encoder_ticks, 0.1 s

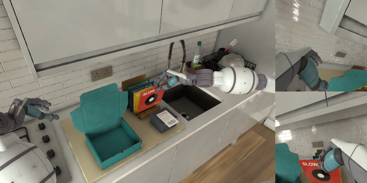R joints 99 48 -80 110 39 -32 94, 794 1 242, 21 72 -66, 95 0 30, 0, tips 22 49 153, 30 68 155, 5 68 154. L joints 66 45 10 75 74 -86 23, 798 558 298, 17 -75 -64, -98 -22 0, 70, tips 21 -13 154, 30 -103 155, 6 -104 155. Torso joints 490. Camera 128 511 837, 69 -39 -60, -48 -88 2
3176,2592,1136,3296,2493,1679,3116,0,22,49,153,30,68,155,5,68,154,2797,2564,2161,2906,2891,1070,2312,70,21,-13,154,30,-103,155,6,-104,155,490

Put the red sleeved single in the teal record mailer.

3081,2595,1213,3378,2275,1649,3205,0,24,69,146,29,54,149,6,62,152,2796,2564,2161,2905,2891,1070,2311,70,21,-13,154,30,-104,155,6,-104,154,491
